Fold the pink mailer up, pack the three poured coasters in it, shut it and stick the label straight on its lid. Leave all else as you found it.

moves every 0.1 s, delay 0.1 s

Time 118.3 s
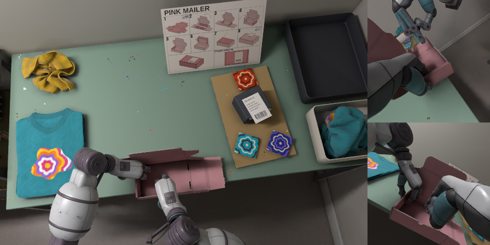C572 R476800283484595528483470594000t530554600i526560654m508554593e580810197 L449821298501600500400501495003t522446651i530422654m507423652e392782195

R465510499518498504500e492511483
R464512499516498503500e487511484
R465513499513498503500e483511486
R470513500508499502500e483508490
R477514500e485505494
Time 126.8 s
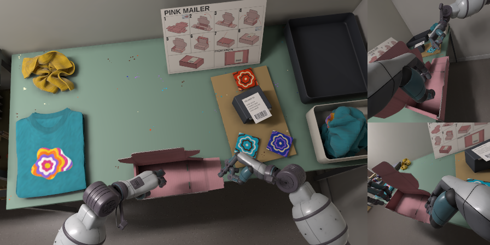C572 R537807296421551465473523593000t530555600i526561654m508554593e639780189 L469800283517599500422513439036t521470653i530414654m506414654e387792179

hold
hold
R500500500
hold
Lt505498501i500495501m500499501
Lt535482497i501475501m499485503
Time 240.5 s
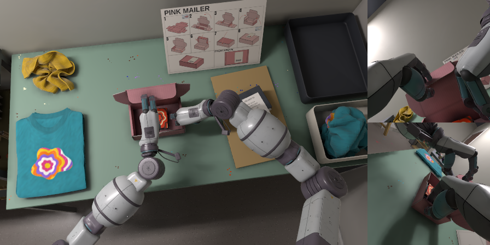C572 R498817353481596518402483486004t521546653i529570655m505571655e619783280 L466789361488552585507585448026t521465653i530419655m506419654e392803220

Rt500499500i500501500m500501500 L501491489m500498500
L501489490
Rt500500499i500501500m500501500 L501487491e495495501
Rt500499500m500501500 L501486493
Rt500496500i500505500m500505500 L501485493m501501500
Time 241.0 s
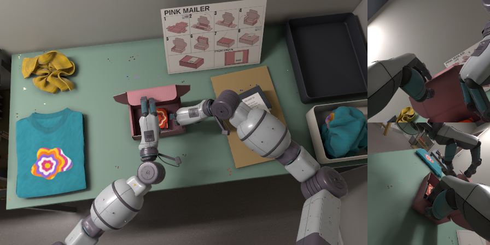C572 R498817353481596518402483486009t521544653i529572655m505573655e619783280 L466784356488553584507585448031t521467653i530417655m506416655e390802219

R500499500t500492500i500511499m500508499 L501485492
R499489499t500490500i500511499m500509499 L500484490499501499500m499500500
R499477498500501500500 L498484489498502498500m499500500
R502469497498503500500 L491487491495504495500e479483497
R506468498495506499500 L485491493493506493500e470475495
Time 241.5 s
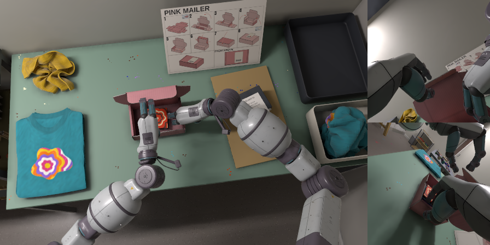C572 R498813353481596519402483487029t521534653i529583654m505583654e619782281 L466776351490554584507584447030t521467653i530416655m505417655e387800219

R512473500491510498500 L480494497492508492500e466470493
R517482501488513498500 L480498498491509491500
R520489502487514498500 L480499500491508491500
R521490503487514498500 L481498500491508491500
R522492503487515498500 L481498500491508491500
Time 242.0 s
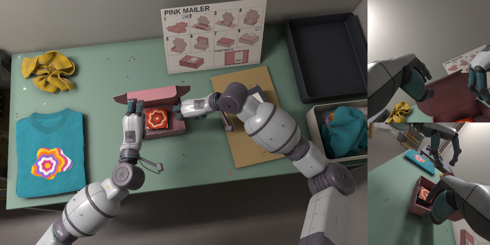C572 R504801352485599506401485507031t521532653i529584654m505584654e623776283 L458774349509565575511574434030t521467653i530416655m505417655e372786215

R521493503487515498500 L480499500491509491500
R520493503487515498500e512490499 L480499500491509491500
R520492504487514500500 L480499500491508491500
R519492505488515502500 L480499500491508491500
R518494506488515503500 L480500501491508491500
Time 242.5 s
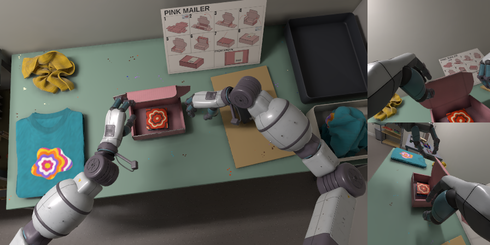C572 R515796353487598487407492535031t521532653i529584654m505584654e629772282 L449773349530573561511561422030t521467653i530416655m505417655e358767210

R517494507489515504500 L480500501491508491500
R516494508489515505500 L479502503490507491500
R515495508490516506500 L478503505490506491500e485459500
R513495509490516507500 L478504506489505490500
R512495509491515507500 L476505508489503490500
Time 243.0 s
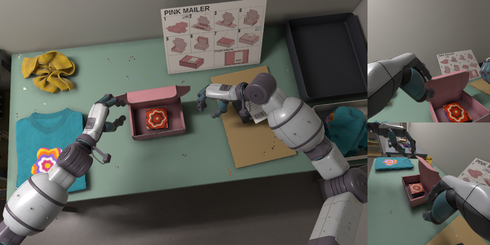C572 R523793356473592473421495561031t521532653i529584654m505584654e635772277 L439774349549575544509546412030t521467653i530416655m505417655e348748208

R512495509492515508500 L476507511489502490500
R511497509492515509500 L476510514488499491500
R509496510492516509500 L477511517488497492500
R507496511493516508500 L479513519488495493500
R506496512494517508500 L479515521488493493500
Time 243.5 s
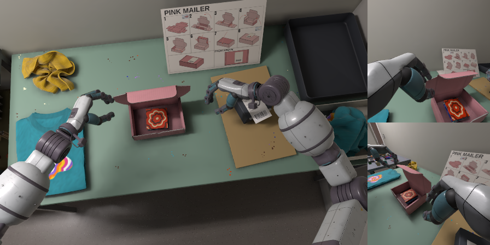C572 R528790360452582469441496581031t521532653i529584654m505584654e639774271 L428778355562573529514526404030t521467653i530416655m505417655e346737212

R504497513494517507500 L479517522489492494500
R501497514495518506500e504503493 L479515522489492495500
R495497517496518505500e500503497 L481513519490493496500
R491498519497519504500 L485511515492494497500
R485498522499519503500 L491507509496496498500
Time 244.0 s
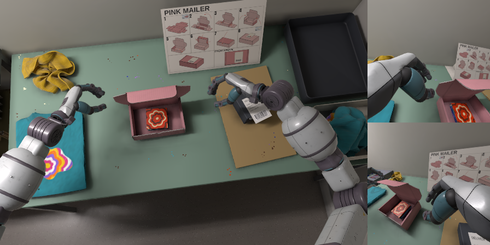C572 R528787368435573479469500595031t521532653i529584654m505584654e641776267 L417785365567571522527504404030t521467653i530416655m505417655e349740220

R480498523500519501500
R478498523501519500500
R481498521501517499500
R488499514501511500500 L500500500
hold
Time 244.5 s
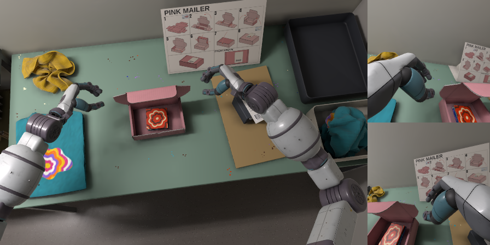C572 R519786380429571500501501600031t521532653i529584654m505584654e631782271 L415787367568570522531500405030t521467653i530416655m505417655e350741222

hold
hold
hold
hold
hold
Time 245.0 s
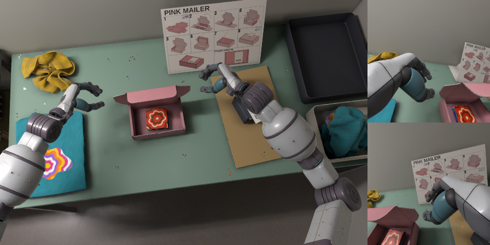C572 R518786382429570503504500600031t521532653i529584654m505584654e629783271 L415787367567571522531500405030t521467653i530416655m505417655e350741222

hold
hold
R491503497500499499500 L509502498500499500500
R482505495 L517504497
R477507494500498500500 L522506498500499500500e502503505
R478506495 L521506500
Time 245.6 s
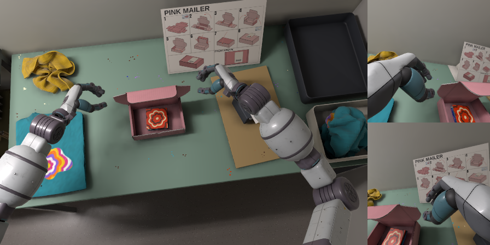C572 R515787381430571502503500600031t521532653i529584654m505584654e627784272 L419788367567571522531500405030t521467653i530416655m505417655e350742222

R479507495 L521506501
R480506496 L519506502
R481506497e489504504 L518505503
R483505498 L516504503
R490503498 L510503501
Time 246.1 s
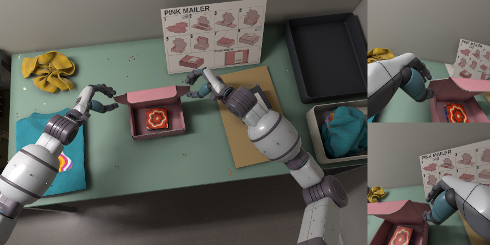C572 R504791379429571502502500600031t521532653i529584654m505584654e621788274 L429791367567570523532500405030t521467653i530416655m505417655e352745226

L504502500
hold
hold
Rt501502500i500499500m500499500 L500500500t500499500i500502500m500502500
Rt501506500i500496500m500495500 Lt500496500i500505500m500505500
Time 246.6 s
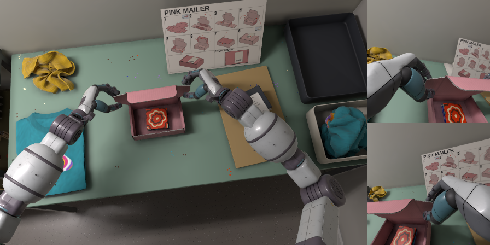C572 R501791378429571502502500600031t521532653i529584654m505584654e619788274 L431791368567570523532500405030t521467653i530416655m505417655e353747227

Li500505500m500505500
Rt500504500i500496500m500495500 Lt500496500i500506500m500505500
Rt500504500i500496500m500495500 Lt500497500i500506500m500505500
Ri500496500m500495500 Lt500497500i500506500m500505500
Rt500504500i500496500m500495500 Lt500497501i500506500m500505500
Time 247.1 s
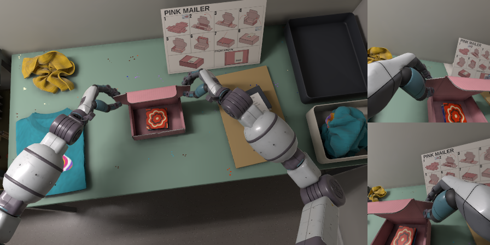C572 R501791378429571502502500600019t522539653i529579654m505577654e619788274 L431791368567570523532500405018t521462653i530424655m505424655e353747227

Rt499504500i500496500m500495500 Lt500497501i500506500m500505500
Rt499504500i500495500m500495500 Lt500495500i500506500m500506500
Rt500504500i500495500m500495500 Lt500494500i500506500m500503500
Rt500504500i500495500m500495500 Lt500494500m500499500
Rt500502500i501495500m501500500 Lt500494499
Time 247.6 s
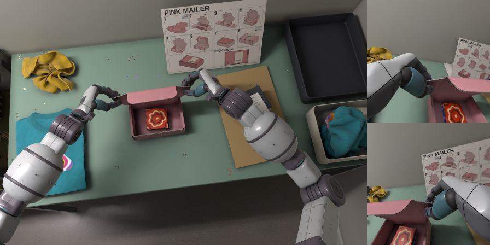C572 R501791378429571502502500600005t521545653i529572655m505569655e619788274 L431791368567571523532500405004t521456654i530433655m505431655e353747227

Rt500499500i501495500 Li500505498m501503499
Rt500504499i500498499m500497499 Lt501488496i500511496m501507498
Rt501513496i499494497m500493498 Lt502480492i499517493m501509496
Rt502522492i499490495m500491496 Lt503477491i499517493
Rt503523491i500488495m501491496 Li499517493m500508497
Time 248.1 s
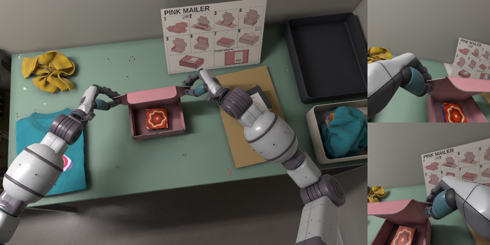C572 R501791378429571502502500600000t521547653i530566654m506568655e619788274 L431791368567571523532500405000t521453653i530436655m506432654e353747227

hold
hold
hold
Rm500491496
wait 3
R500499500500501500500 L501500499500498501500
R500500498500508500500 L501500497500492501500
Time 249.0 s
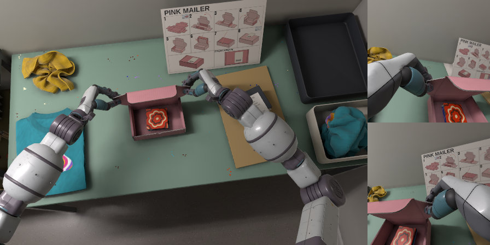C572 R501792378430571502502500600000t522548653i531565653m505568655e619788274 L431791368567571523532500405000t522453653i531436655m506433655e353747227

R500500496500515500500 L502500496500485500500
R500499493500519500500 L502500495500481500500
R499499493500520500500 L502500494500480500500
R499499493500521500500 L502500494500480500500e507519498
R499500493500521500500 L503500494501480500500e509519501
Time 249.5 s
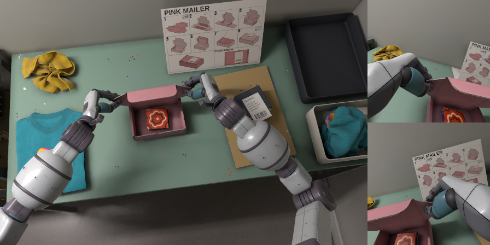C572 R501791377432571518525500597000t521548653i531565653m505568655e613796270 L432791366559571538554500416000t522453653i531437655m506432655e355754224

R499500492500521500500m501489495 L504500493501480500500e511520505
R498499491500521500500 L505500492500479500500e514522508
R497500490500521500500 L506500492500479500500t504477491m501510495
R496499489500520500500e466513496 L507500492500480500500
R493501487500520499500e465512497 L511501490500481500500
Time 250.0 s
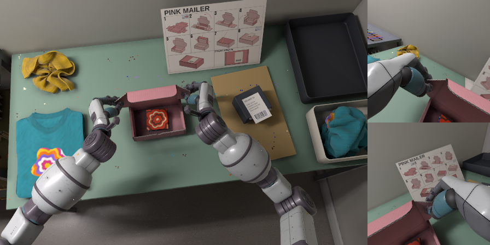C572 R501791374442570541558500582000t521548653i531564653m506569655e598806265 L433791363543570557580500440000t521453653i531437655m506431655e360764226

R490501486500519499500e463510498 L514500490500481501500
R485500485500514500500e466508498 L519500491500487501500
R480501486e474506499 L523501493499494500500
R477501490499499500500e484502501 L525500497499501500500
R477501494499494500500t501521492m501494497e491499503 L524501501499506500500m500505497
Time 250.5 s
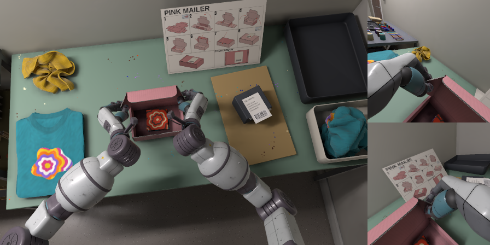C572 R497791368455570555577499563000t523548653i531568654m506565654e582811264 L439791359526571566593501463000t522453653i531435656m506435654e370774234

R483500497 L518501503i497521491m500501499
R488501497 Lt498476491i497522491m500502499
hold
hold
hold
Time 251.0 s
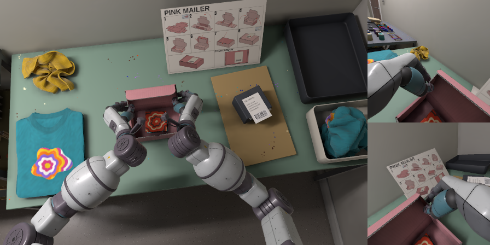C572 R493791366455571554576499565000t526549653i531572655m507564653e580811264 L444791359526571566592502461000t524453654i526429656m506437652e372776236

hold
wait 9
R493502496500494501500t499511496i499490497m500497499 L507504498499505498500t500488496i502513496m500502499
R495502493t501500500i500499500m500499500 L505503494499506498500t500499500i500501500m500501500
R499502491499493501500t500499500i500501500m500501500 L504503491498507498500t500501500i499500500m500499500
R502500492499492500500 L500502491498508498500i499500500
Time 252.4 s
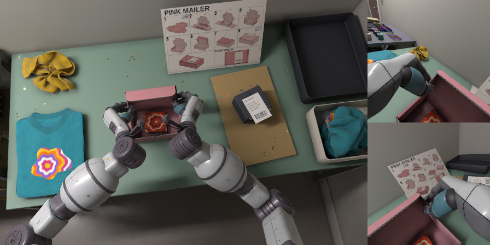C572 R493791365453570553574499567002t527547653i530574656m506565654e581811264 L444790358528570566591502459003t524455654i526427657m506436653e371775235

R507500496499488500500t499500499i500499499m500501499 L494503494498512499500t500500499i500501499m500499499
R511500501499484500500t499499500i500499500m500502500e538492499 L489502497499516500500i500499500m500498500e473474477
R513500504500481500500t499495500i500502499m500506500e545488500 L487501499499519500500t500504499i500497498m500495500e471468475
R513500505500480500500t498492500i500506499m500511501e545486501 L487501500499520499500t499507500i501492498m500490501e473467476
R512500505500480501500t497489500i500510498m500513501e543484502 L487500501499521499500t498510500i502491496m500487501
